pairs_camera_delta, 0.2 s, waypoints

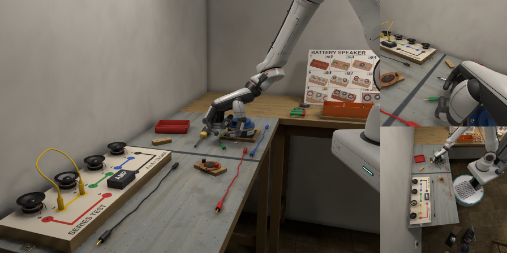R 112 38 1233, -15 98 -10, -96 -13 25, 11, tips 25 44 155, 25 89 156, 9 62 106, -14 57 93, -31 56 84. Base. Camera 1232, -2 -96 -29

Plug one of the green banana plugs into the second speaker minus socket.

position x=-2 y=+20 z=-9 rotation rx=+0.2 ry=-3.4 rz=-1.1 thumb thumb_x=+0 thumb_y=+0 thumb_z=+0 index index_x=-1 index_y=+0 index_z=+0 middle middle_x=+0 middle_y=+0 middle_z=+0 ring ring_x=+0 ring_y=+0 ring_z=+0 little little_x=+1 little_y=+0 little_z=+0
